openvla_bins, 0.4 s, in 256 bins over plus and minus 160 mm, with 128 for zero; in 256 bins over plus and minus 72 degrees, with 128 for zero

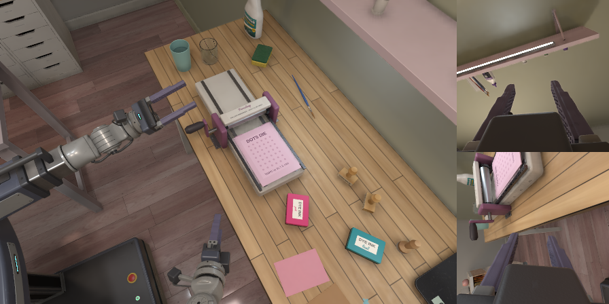R -28 200 724, 8 -47 88, 4 88 47, 44. L -108 -146 690, 88 -47 -5, -45 -87 22, 54. Camera 1730, -2 -46 -89

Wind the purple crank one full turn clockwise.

128 144 157 128 128 128 140 129 143 157 128 128 128 172
